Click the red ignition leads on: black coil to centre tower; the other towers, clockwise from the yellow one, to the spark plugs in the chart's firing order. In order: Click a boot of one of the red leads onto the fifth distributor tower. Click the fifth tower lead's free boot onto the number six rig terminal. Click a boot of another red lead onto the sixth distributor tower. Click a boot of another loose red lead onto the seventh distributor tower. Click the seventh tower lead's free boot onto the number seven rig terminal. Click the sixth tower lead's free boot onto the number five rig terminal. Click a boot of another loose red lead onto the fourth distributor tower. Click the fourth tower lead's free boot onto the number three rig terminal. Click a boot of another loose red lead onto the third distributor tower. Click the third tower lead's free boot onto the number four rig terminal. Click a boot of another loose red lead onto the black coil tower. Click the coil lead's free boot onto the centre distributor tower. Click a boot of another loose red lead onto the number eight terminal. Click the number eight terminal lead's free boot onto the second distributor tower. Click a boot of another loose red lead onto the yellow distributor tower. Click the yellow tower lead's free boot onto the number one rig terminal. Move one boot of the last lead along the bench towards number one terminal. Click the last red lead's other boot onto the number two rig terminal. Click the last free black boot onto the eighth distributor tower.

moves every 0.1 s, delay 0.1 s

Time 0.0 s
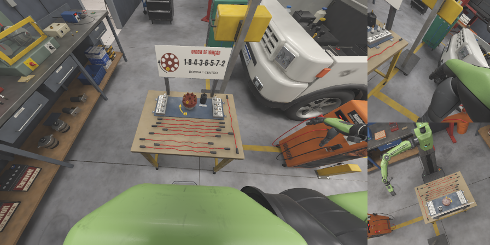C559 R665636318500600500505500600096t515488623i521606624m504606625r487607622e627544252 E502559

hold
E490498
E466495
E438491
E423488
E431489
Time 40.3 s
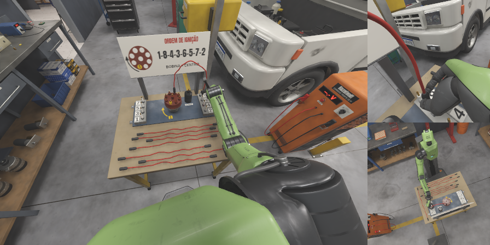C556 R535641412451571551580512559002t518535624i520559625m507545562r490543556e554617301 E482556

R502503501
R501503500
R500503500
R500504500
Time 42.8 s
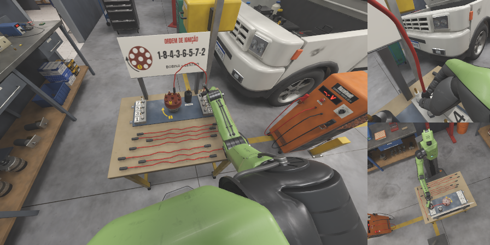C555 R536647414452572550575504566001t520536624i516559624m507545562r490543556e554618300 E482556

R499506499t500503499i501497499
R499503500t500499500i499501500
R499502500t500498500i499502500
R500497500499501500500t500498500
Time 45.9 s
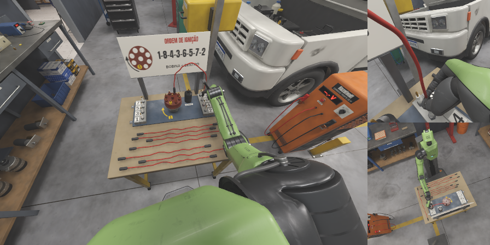C556 R536642413453573549576505565000t515536623i516557625m506544570r490540562e554617301 E482556

R499515498499499500500t506541476i509460474m500500497
R498519497t506542475i509458472m500500497r500501497
R498522496498499500500m500500497
R497524496497499500500i509457471m500500497r500501498
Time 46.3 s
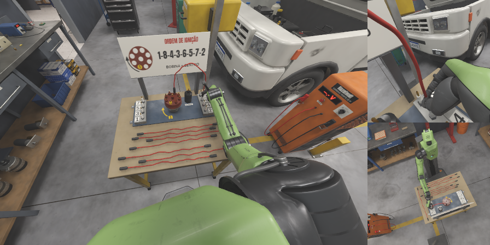C555 R535643414452572550575504566000t515537623i517558625m506544566r490541558e554618301 E482556

R497527496
R496526496496499500500m500501498r500501499
R497527495
R497527496
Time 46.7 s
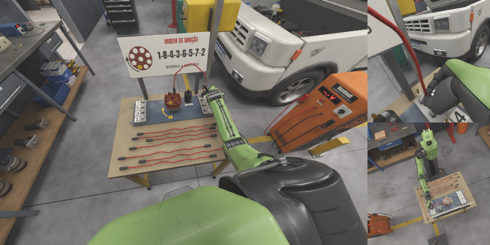C555 R535645413451571551574503567000t516542622i517562626m506544563r490542556e554618300 E482556

hold
hold
hold
hold
R499520498t503525487i504465484r500501500
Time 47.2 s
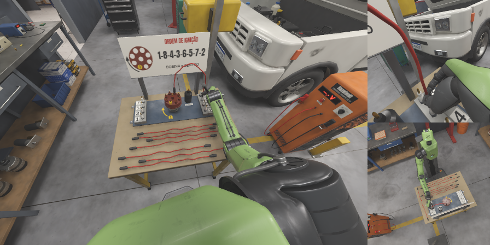C555 R535645413451571551574502567000t516543622i517563626m506545562r490542556e554618300 E482556

R501514500494501500500t501506498i501491498r500501500
R502508502495502500500t500499500i500501500r500499500
R502503502t499499499i499504500r500499500
R502501503498501500500t499499499i499505500
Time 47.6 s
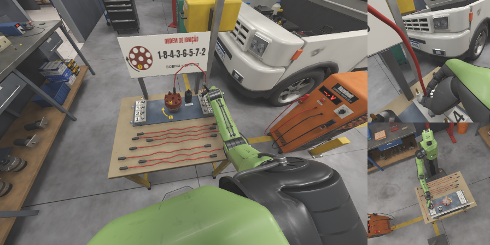C555 R536645413453573550575504566001t518539623i518564626m506545562r490542556e555618300 E482556

R502498502499501500500t498495500i499506500m500500501r500500501
R507493495499502500500t498490501i499504500m500499505r500499505
R512489488499503499500t498489501i499500500m500499506r500498506
R517489478498503497500t499492501i499498500m500500506r500498506
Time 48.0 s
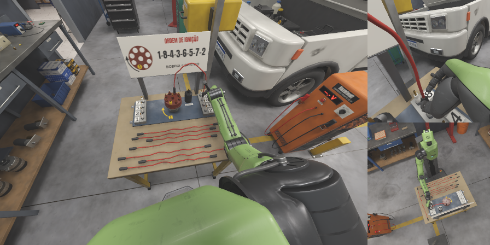C556 R538643411454574550577505564011t516530623i517570626m506544566r490541559e555618299 E482556

R520492470495503495500t500497501m500500506r500499505
R522500462493502492500i499499500m500500505
R523508457491500490500m500499503
R524515452490499488500t500501500m500500502
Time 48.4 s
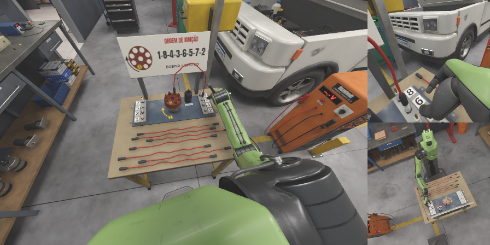C556 R547641397463581545579503561015t515525624i515568626m506544573r490540565e564619292 E482556

R524517449490497487500
R522518445490496487500
R520517443490495487500t500501500i500499500r500500501
R518515442489494487500
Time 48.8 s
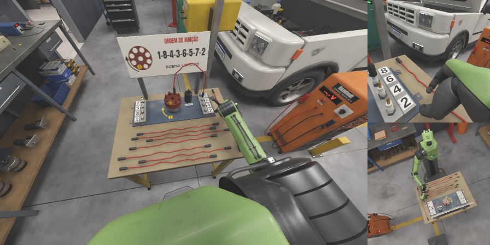C556 R557648375477592532577497564015t515526624i515568626m506543574r490540565e577620278 E482556

R516513440489493487500i500498500
R514511438489492487500t500507499i501491498r500501499
R513508437488491487500t500503500i500497499r500501500
R511504437487490488500t500510498i501490497m500500499r500500499
